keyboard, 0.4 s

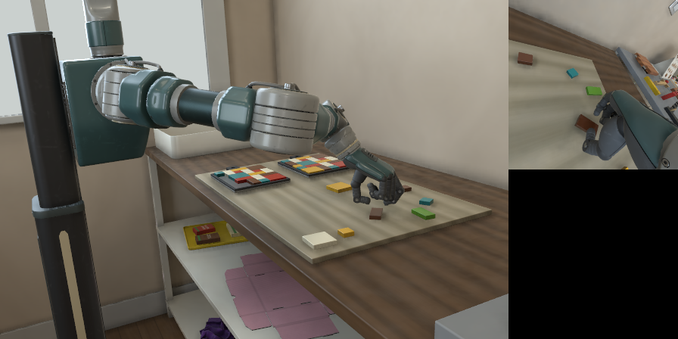R 246 365 1002, 0 100 1, 94 0 -34, 15, tips 17 26 106, 17 68 108, 7 43 74, -10 40 66, -21 39 59. Base. Camera 400, -2 25 97, 100 7 0

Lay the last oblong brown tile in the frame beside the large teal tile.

> f15 w1
